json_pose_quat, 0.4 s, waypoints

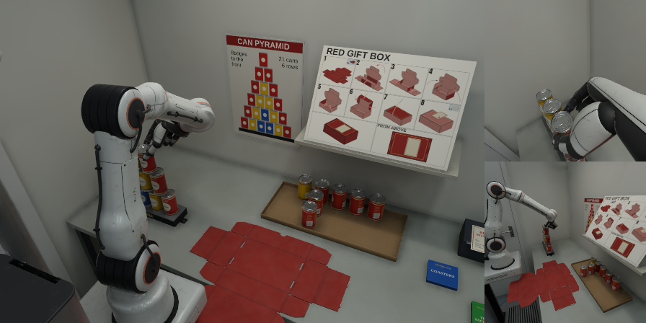R 503 291 298, -42 54 -73, 80 61 0, 29, tips 21 33 177, 22 102 178, 9 64 89, -14 61 79, -31 59 72. Base. Camera -332 -517 1011, 72 38 -58, 42 -90 -6
{"arm": {"position": [0.503, 0.291, 0.298], "rotation": [0.330, -0.414, -0.833, -0.161], "gripper": 0.029, "thumb": [0.021, 0.033, 0.177], "index": [0.022, 0.102, 0.178], "middle": [0.009, 0.064, 0.089], "ring": [-0.014, 0.061, 0.079], "little": [-0.031, 0.059, 0.072]}, "base": [0.000, 0.000, 0.000]}

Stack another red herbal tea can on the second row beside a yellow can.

{"arm": {"position": [0.503, 0.291, 0.295], "rotation": [0.330, -0.414, -0.833, -0.160], "gripper": 0.038, "thumb": [0.021, 0.024, 0.177], "index": [0.021, 0.108, 0.178], "middle": [0.009, 0.063, 0.092], "ring": [-0.014, 0.060, 0.081], "little": [-0.031, 0.058, 0.074]}}
